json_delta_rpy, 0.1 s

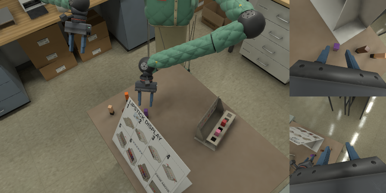R 736 -383 1254, 63 -11 -77, -18 -98 0, 50. L 806 -72 949, 61 -2 -79, -3 -100 -1, 50. Base. Camera 1461 97 1931, -58 -15 -80, -14 99 -8

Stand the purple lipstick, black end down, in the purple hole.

{"left": {"position": {"x": 3.0, "y": 1.2, "z": -3.3}, "rotation": {"roll": 0.1, "pitch": 0.0, "yaw": 0.7}}}
